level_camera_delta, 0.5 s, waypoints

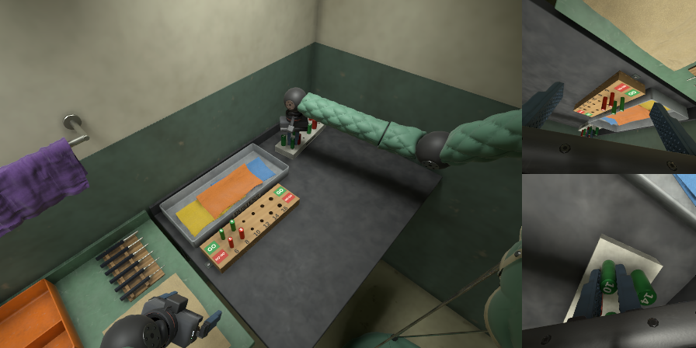R 106 782 913, 0 100 0, -100 0 1, 18. L -182 669 209, 22 82 53, -93 1 37, 110. Base. Camera 854, -3 73 68, 100 4 0

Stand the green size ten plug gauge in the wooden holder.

R500432493500500500494 L500500500 B500500500
